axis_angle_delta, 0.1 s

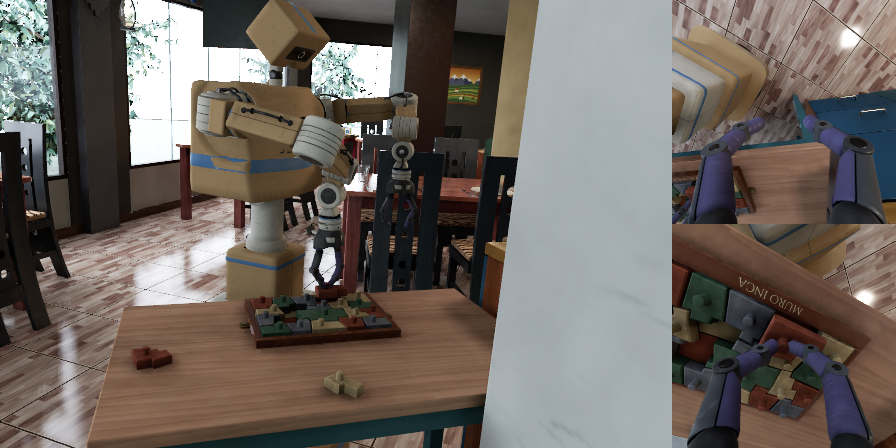R 273 -139 792, 0 -1 -100, 45 89 -1, 8, tips 0 -14 146, 0 11 146. L 331 271 879, 1 1 -100, 82 57 1, 45, tips 0 31 146, 0 -30 146. Base. Camera 797 -1315 1261, -38 89 -23, 91 41 5

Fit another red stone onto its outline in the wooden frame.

right position: 0.1 -0.1 -0.6; rotation: -0.43 -0.15 0.89 0.8; gripper: 0.0; thumb: 0.0 1.2 -0.5; index: 0.0 -1.8 -0.9
left position: 0.0 0.0 0.0; gripper: 4.5; thumb: 0.0 0.0 0.0; index: 0.0 0.0 0.0
base: 0.0 0.0 0.0
